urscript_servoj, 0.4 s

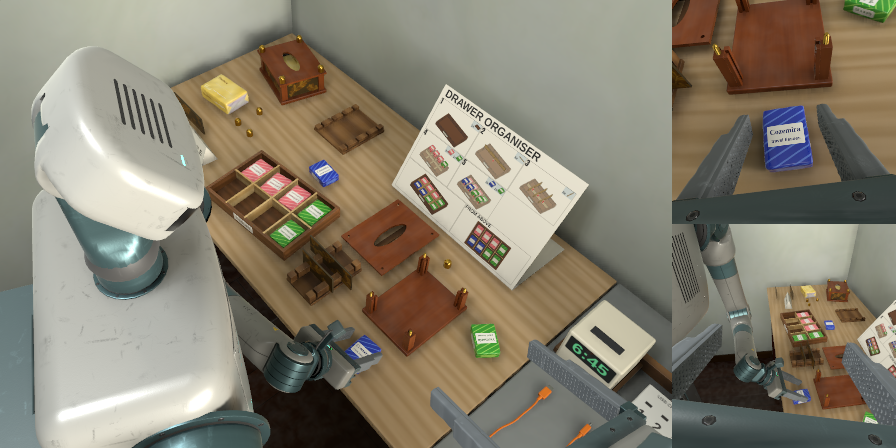R joints 38 45 -7 128 -51 84 -22, 387 -154 581, -22 91 -34, 97 19 -14, 128. L joints -6 25 -59 120 -40 -93 85, 375 180 55, 66 33 -68, 44 -90 0, 69. Torso joints 936. Base. Camera 134 -376 1205, 20 60 -78, 95 -31 0
servoj([0.6679, 0.7888, -0.1165, 2.2333, -0.8930, 1.4617, -0.3774]) # right
rq_move(0) # right
servoj([-0.1118, 0.4350, -1.0233, 2.0977, -0.7016, -1.6156, 1.4829]) # left
rq_move(117) # left
set_torso([0.936])
set_base([0.000, 0.000, 0.0000])

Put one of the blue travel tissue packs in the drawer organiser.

servoj([-0.1148, 0.4378, -1.0228, 2.0930, -0.7010, -1.6069, 1.4884]) # left
set_base([0.000, 0.000, 0.0002])
